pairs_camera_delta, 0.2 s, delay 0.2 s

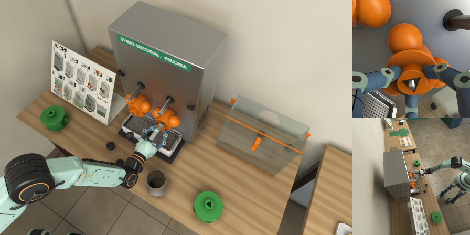R -69 45 1030, 51 -73 46, 83 27 -49, 33, tips 0 -24 146, 22 13 146, -21 12 146. Base. Camera 1095, 2 -53 -84

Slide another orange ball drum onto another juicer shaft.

position x=+4 y=-4 z=+2 rotation rx=+0.1 ry=+0.2 rz=+0.2 grip=-15 thumb thumb_x=+0 thumb_y=+21 thumb_z=-10 index index_x=-25 index_y=-15 index_z=-15 middle middle_x=+24 middle_y=-14 middle_z=-15 | base forward=+0 left=+0 turn_left=+0.0
